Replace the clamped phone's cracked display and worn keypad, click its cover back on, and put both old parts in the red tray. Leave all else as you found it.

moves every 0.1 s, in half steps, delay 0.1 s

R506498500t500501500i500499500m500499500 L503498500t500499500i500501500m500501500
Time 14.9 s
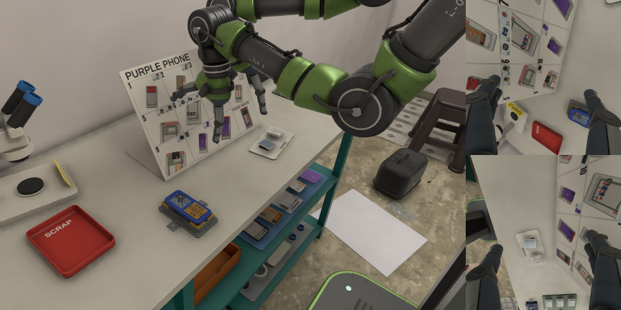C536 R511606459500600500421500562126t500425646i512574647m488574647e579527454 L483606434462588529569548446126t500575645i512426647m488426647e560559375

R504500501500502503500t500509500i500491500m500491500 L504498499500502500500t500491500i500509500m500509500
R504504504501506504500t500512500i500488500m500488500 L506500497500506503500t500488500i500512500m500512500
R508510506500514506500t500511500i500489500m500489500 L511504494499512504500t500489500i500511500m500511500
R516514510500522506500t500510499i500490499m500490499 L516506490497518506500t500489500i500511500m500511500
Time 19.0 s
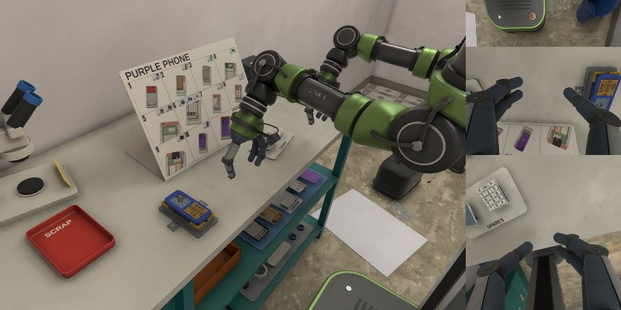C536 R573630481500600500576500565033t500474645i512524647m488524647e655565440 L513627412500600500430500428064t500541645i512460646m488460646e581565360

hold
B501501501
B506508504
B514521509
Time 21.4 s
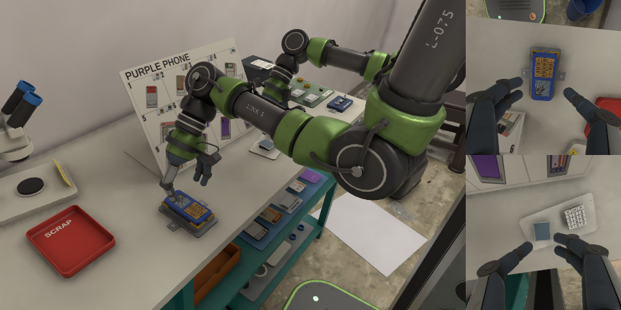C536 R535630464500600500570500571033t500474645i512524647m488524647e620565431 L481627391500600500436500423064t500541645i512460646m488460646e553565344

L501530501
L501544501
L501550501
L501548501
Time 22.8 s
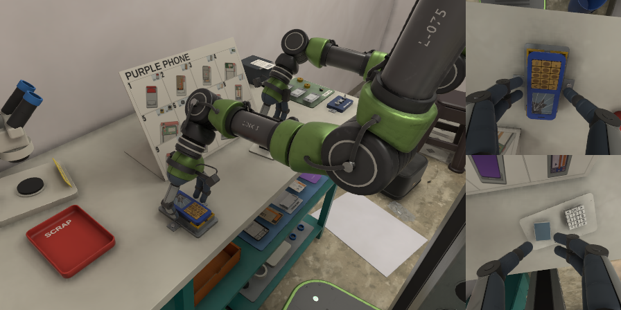C536 R535630464500600500570500571033t500474645i512524647m488524647e620565431 L481641392500600500436500423061t500539645i512461646m488461646e551565346

Lt500495500i500505500m500505500
Lt500495500i500505500m500505500
Lt500495500i500505500m500505500
Lt500501500i500505500m500505500
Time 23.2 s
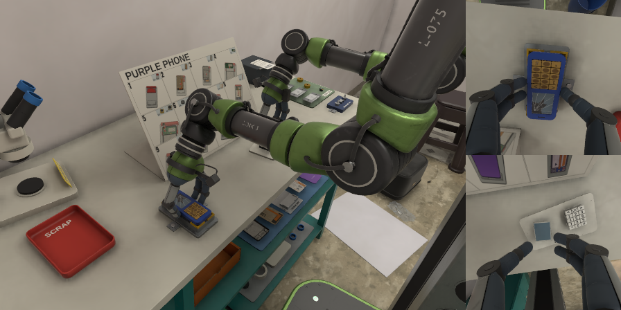C536 R535630464500600500570500571033t500474645i512524647m488524647e620565431 L480641392500600500436500423050t500534645i512467647m488467647e551565346

Lt500499500i500501500m500501500
Lt500481495i500513497m500513497
Lt500463486i500527492m500526492
Lt500454475i500537485m500536485
Lm500536486
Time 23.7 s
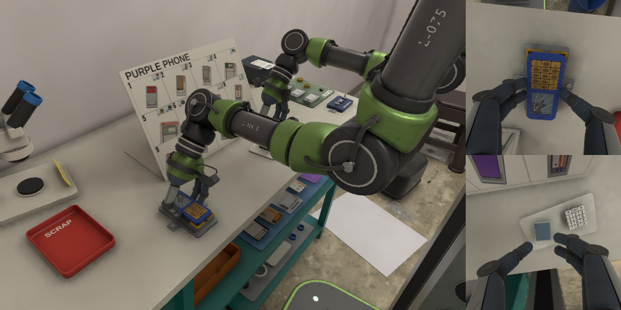C536 R535630464500600500570500571033t500474645i512524647m488524647e620565431 L480641392500600500436500423044t500531644i512469646m488469646e551565346

Li500538485m500538485
Lt500457477
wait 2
L503496500
L503492500
L503488500
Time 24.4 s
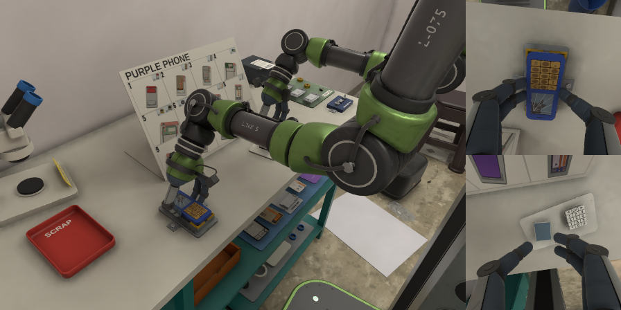C536 R535630464500600500570500571033t500474645i512524647m488524647e620565431 L480641392501600500436501423044t500530644i512469646m488469646e551565346

L503482500
L503478500
L503476500
L501472499
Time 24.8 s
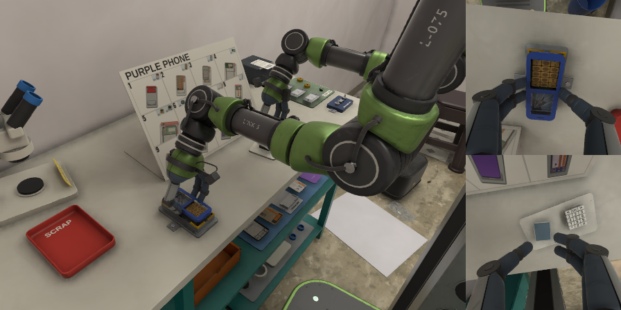C536 R535630464500600500570500571033t500474645i512524647m488524647e620565431 L481638392500600500436500423044t500530644i512469646m488469646e552565346

L501472499
L501474499
L501478499500498500500
L501484499
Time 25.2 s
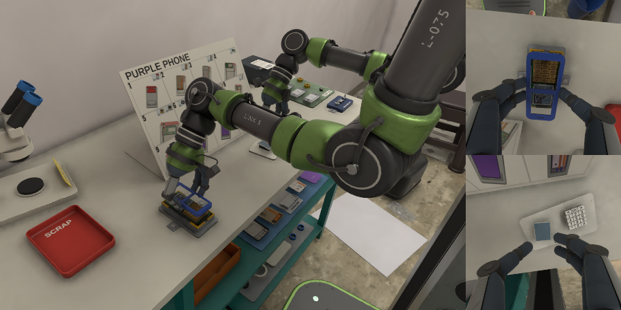C536 R535630464500600500570500571033t500474645i512524647m488524647e620565431 L481634392500600500437500423044t500530644i512469646m488469646e552565345

L500488500
hold
hold
hold
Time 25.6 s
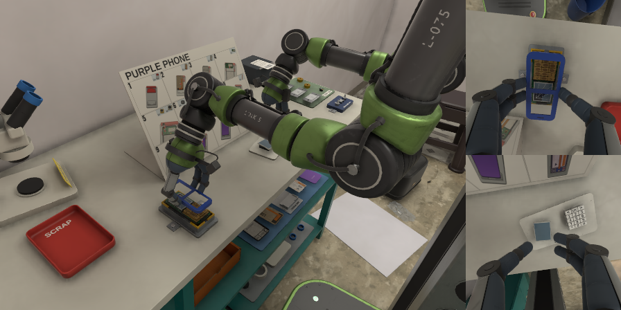C536 R535630464500600500570500571033t500474645i512524647m488524647e620565431 L480632392500600500437500422044t500530644i512469646m488469646e552565345

L500494494500502500500
L494488489500504500500
L482488473500508500500
L469492457500510500500
L452498438500514500500
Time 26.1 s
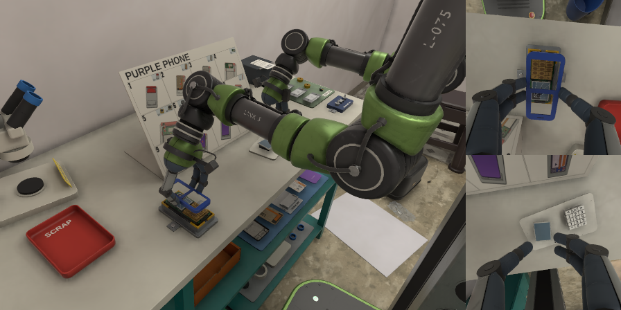C536 R535630464500600500570500571033t500474645i512524647m488524647e620565431 L479631389501600500435500424044t500530644i512469646m488469646e553565344

L442502422499518501500
L435510412500520503500
L435518412500520503500
L441530420500520503500
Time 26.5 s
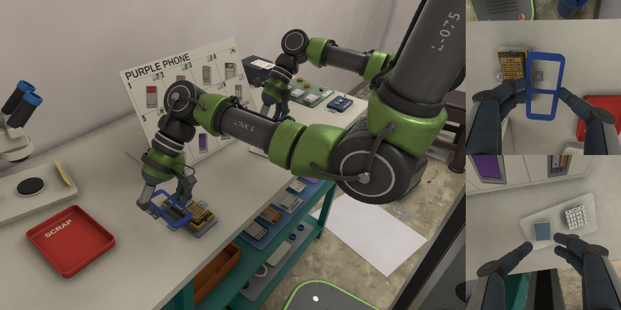C536 R535630464500600500570500571033t500474645i512524647m488524647e620565431 L468632376501600500427501431044t500530644i512469646m488469646e553565342

L449538432499518501500
L465546450499516501500
L476550467499512501500
L489548483
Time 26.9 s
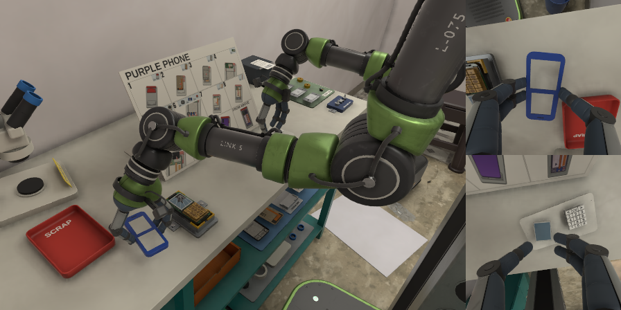C536 R535630464500600500570500571033t500474645i512524647m488524647e620565431 L460639365501600500421501439044t500530644i512469646m488469646e551565342

L496542493501504501500
L501530499
L503520500t500466486i500530490m500530490
Lt500488497i500511498m500511498
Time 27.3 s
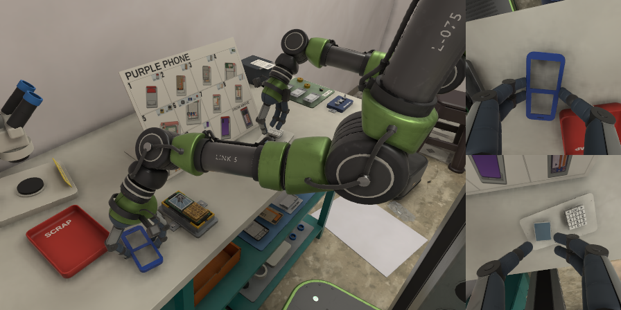C536 R535630464500600500570500571033t500474645i512524647m488524647e620565431 L459646364500600500419501441044t500530644i512469646m488469646e549565343

Lt500501500i500499500m500499500
Lt500502500i500498500m500498500
Lt500502500i500497500m500497500
Lt500503500i500496500m500496500
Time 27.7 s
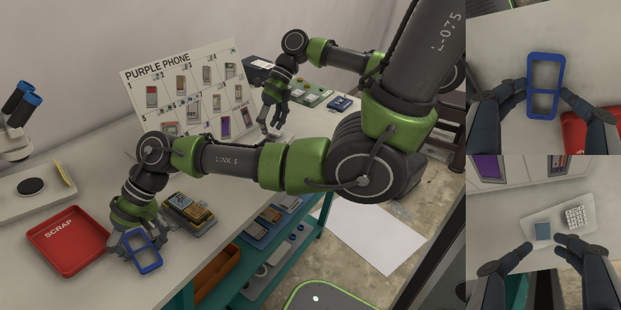C536 R535630464500600500570500571033t500474645i512524647m488524647e620565431 L459647364500600500419501441049t500533644i512467646m488467646e549565343

Lt500505500i500494500m500494500
Lt500505501i500493500m500494500
Lt500503501m500494500
L501500499i500495501
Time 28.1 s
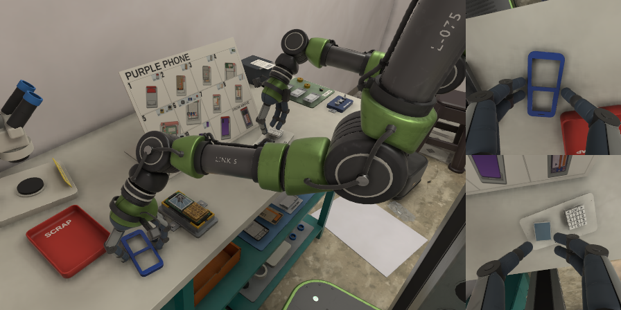C536 R535630464500600500570500571033t500474645i512524647m488524647e620565431 L459647364500600501419501441059t500538645i512463646m488463646e549565343

Lm500497501
Li500498501m500501501
Lm500502500
Lm500503500
L503502500499500501500i500499500
hold
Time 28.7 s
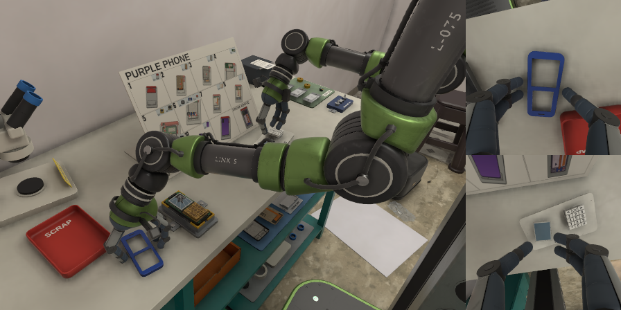C536 R535630464500600500570500571033t500474645i512524647m488524647e620565431 L459646364500600500419501441061t500539645i512460647m488461647e549565343

hold
Li500500501
L501496499
L501488499
L501470499
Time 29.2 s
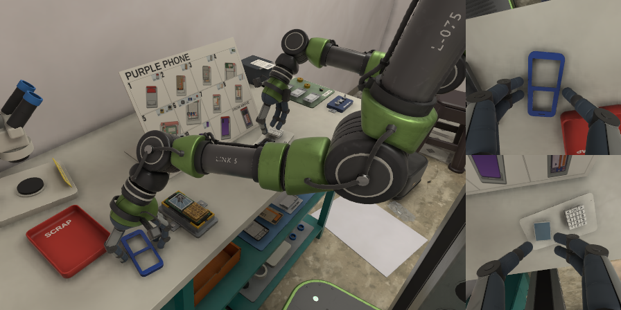C536 R535630464500600500570500571033t500474645i512524647m488524647e620565431 L459646364500600500419500441060t500539645i512461647m488462647e550565343

L501446499i500501499
L511432514500494500500
L527426544500486500500
L543438575500480500500t500492500i500508500m500508500
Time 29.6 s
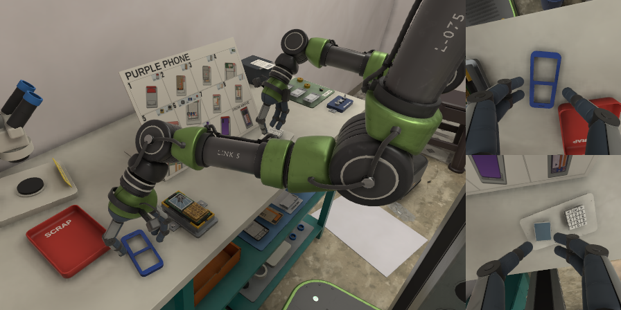C536 R535630464500600500570500571033t500474645i512524647m488524647e620565431 L460638365500600500420500440060t500539645i512462647m488462647e552565342

L556458599500476500500t500488500i500512500m500512500
L562478608500476500500t500488500i500512500m500512500
L559490605501478499500t500495499i500504499m500504499
L552496589501480499500t500480494i500515496m500516496
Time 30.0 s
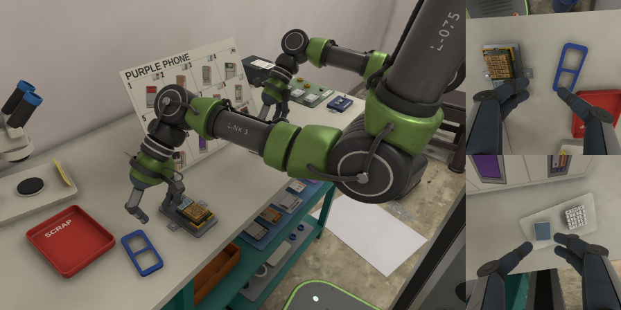C536 R535630464500600500570500571033t500474645i512524647m488524647e620565431 L469631382499600500429499430038t500528645i512473647m488473647e551565345

L543498572501484499500t500495499i500504499m500504499
L532502553501488499500t500485495i500513497m500513497
L520506534501492499500t500509503i500496502m500495502
L511510517t500509503i500495502m500494502
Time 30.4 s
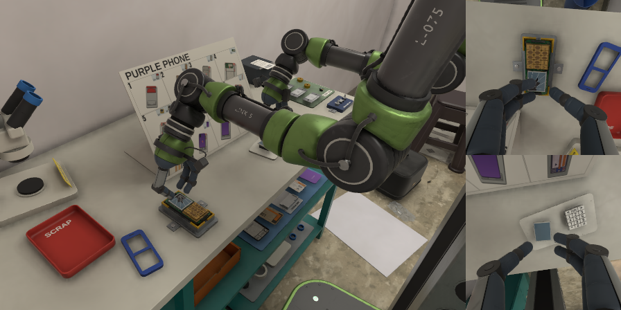C536 R535630464500600500570500571033t500474645i512524647m488524647e620565431 L476631394500600500436500423015t500515642i512482644m488483644e549564348

hold
hold
L501500499500500500500
hold
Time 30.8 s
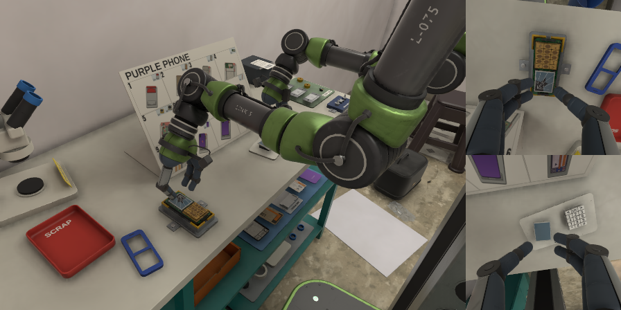C536 R535630464500600500570500571033t500474645i512524647m488524647e620565431 L476632395500600500437500423033t500526645i512476646m488476647e549564349

hold
R500506500
R497518500 L501500499
R496534501 L501508499
R497548500 L501516499
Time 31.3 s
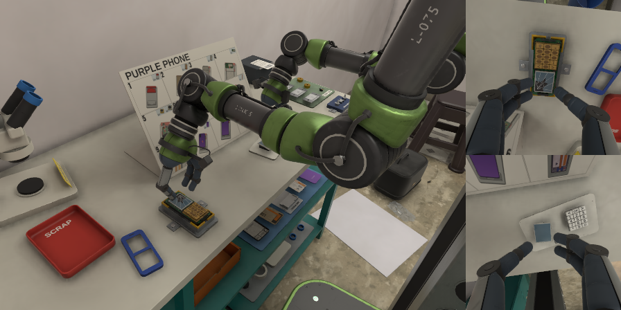C536 R534632464500600500570500571033t500474645i512524647m488524647e619565431 L476632395500600500437500423033t500526645i512476646m488476647e549564349

R499552499500502500500 L500526500
R501548499 L500532500
R501536499 L501528499
R501524499 L501520499
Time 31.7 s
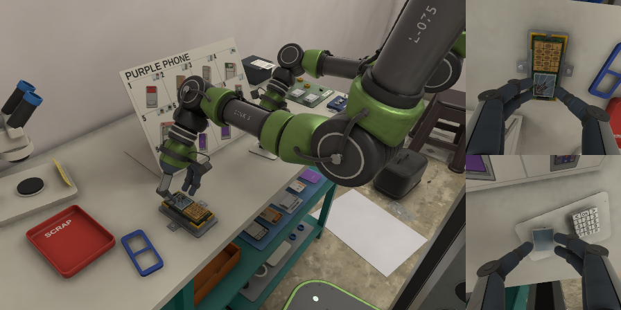C536 R534641464500600500571500571033t500474645i512524647m488524647e617565432 L476637396500600500437500423033t500526645i512476646m488476647e548564350

R501512499 L503510497
hold
hold
Rt500504500 L501500499t500496500i500504500m500504500
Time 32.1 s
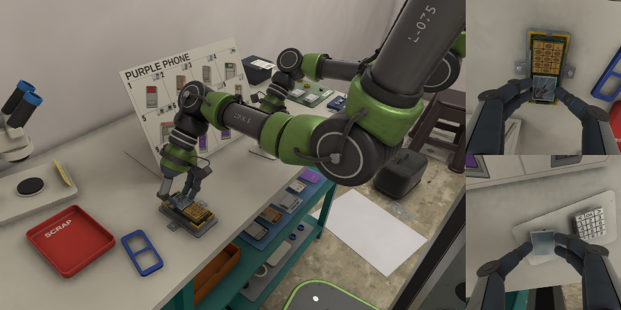C536 R534643464500600500571500571033t500474645i512525647m488525647e617565433 L476639395500600500437500423033t500526645i512476646m488476647e548564350

Rt500505500 Lt500495500m500505500
Rt500501500 Li500505500m500505500
Rt500503499i500496499m500496499 Lt500499499i500501499m500502499
Rt500504499i500494499m500494499 Lt500496499i500503499m500503499
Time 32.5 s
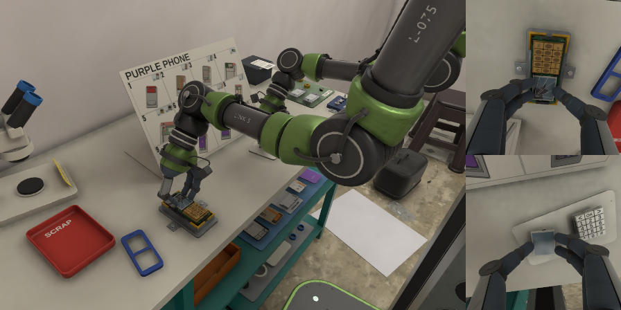C536 R534643464500600500571500571030t500477645i512524646m488524646e617565433 L476639395500600500437500423027t500522645i512479646m488479646e548564350

Lt500493498i500505498m500505498
Rt500504499 Lt500493498i500506499m500506499
Rt500504498i500496499m500496499 Lt500496499i500504499m500504499
Rt500503499 Lt500496499i500504499m500504499
Ri500497500m500497500 Lt500495498i500505499m500505499
Rt500504499 Lt500494498
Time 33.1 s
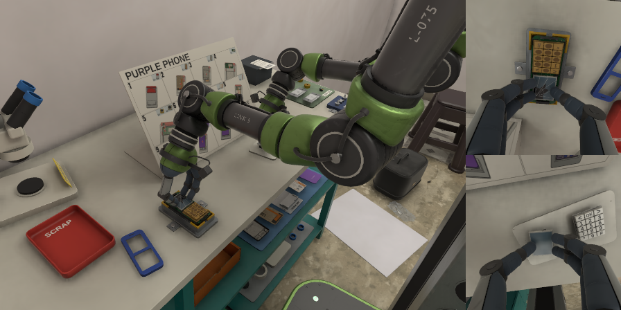C536 R534642464500600500571500571023t500480644i512520646m488520646e617565433 L476639395500600500437500423021t500519644i512481646m488481646e548564350

Rt500505499i500496499m500496499 Lt500493498i500506499m500506499
Rt500506499i500495499m500495499
R501496499 L501496499
R503488500t500507498i500495499m500495499 L501488499t500492497i500507498m500507498
R499472496 L493474496500504500500
R492452489500498500500t500508497i500494498m500494498 L480458491500510500500
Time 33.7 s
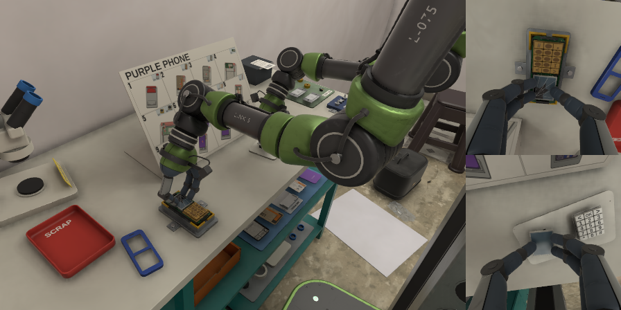C536 R534641464500600500571500571021t500481645i512519646m488519646e618565432 L476638395500600500437500423021t500519644i512481646m488481646e548564350

R476444467 L455456483500520500500
R455448440500496500500 L424466471499530501500
R434462416 L396480463499538501500
R419476401500496500500 L377490458499542501500
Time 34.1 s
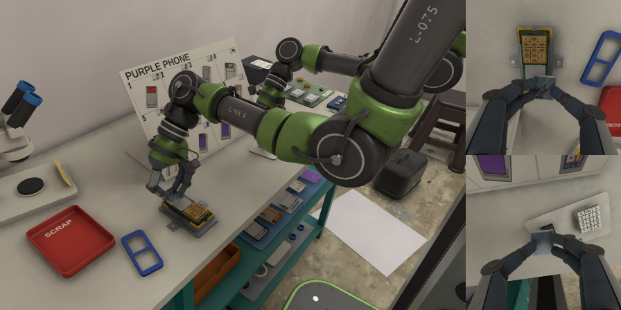C536 R529633458500600500569500572021t500481644i512519646m488519646e617565433 L467631392500600500427500431021t500519644i512481646m488481646e545564350

R410488395500496500500 L369496455500544500500
R411496391500496500500 L367498454501544501500
R411498391499496501500 L367498451500544503500
R413498389499496501500 L369498453500544503500
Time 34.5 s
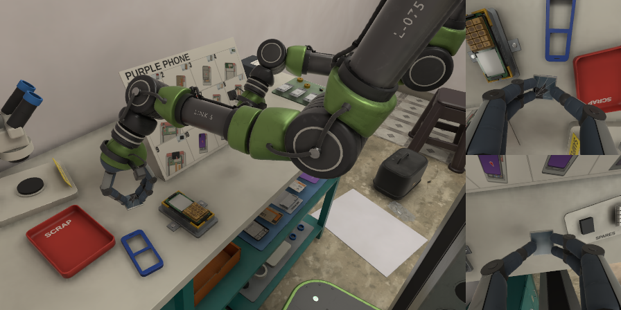C536 R513631440501600501568499574021t500481644i512519646m488519646e607565434 L445631385501600500412501452021t500519644i512481646m488481646e533561352

R411498391499496501500 L376502454500544503500
R411498391499496501500 L387510460500540503500
R413498392499494501500 L405520467500534503500
R416498395 L428530476501528501500
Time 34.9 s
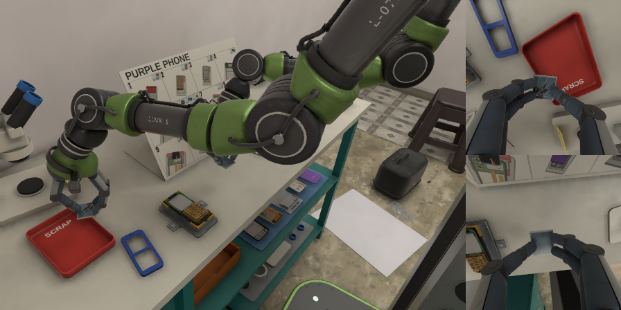C536 R498631421501600500566499575021t500481644i512519646m488519646e592562432 L423632377501600500403501476021t500519644i512481646m488481646e518555353

R421496403499496501500 L453532484501522501500
R430498412499496501500 L477530491501516501500
R441500423 L493520496
R449506435 L500510500
